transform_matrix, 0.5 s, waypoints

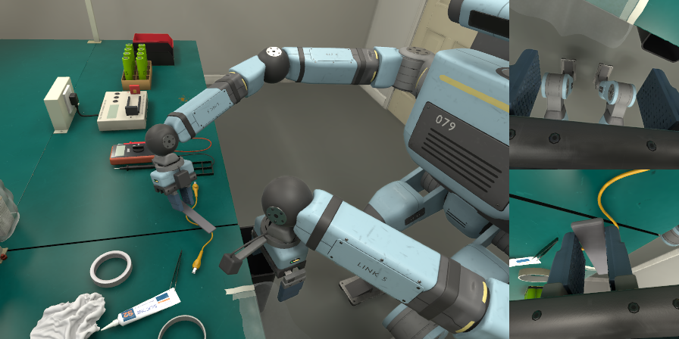R 778 -254 69, -12 35 -93, -92 -38 -2, 23. L 691 65 161, 0 0 -100, 0 -100 0, 94. Camera 909 344 670, -38 -68 -63, -90 44 7
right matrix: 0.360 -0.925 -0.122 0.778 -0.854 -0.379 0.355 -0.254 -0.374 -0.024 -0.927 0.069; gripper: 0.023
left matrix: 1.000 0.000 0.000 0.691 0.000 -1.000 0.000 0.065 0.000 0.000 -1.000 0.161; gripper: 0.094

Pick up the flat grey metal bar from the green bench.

right matrix: 0.647 -0.728 -0.225 0.779 -0.665 -0.684 0.301 -0.147 -0.373 -0.045 -0.927 0.060; gripper: 0.000
left matrix: 1.000 0.000 0.000 0.691 0.000 -1.000 -0.001 0.065 0.000 0.001 -1.000 0.161
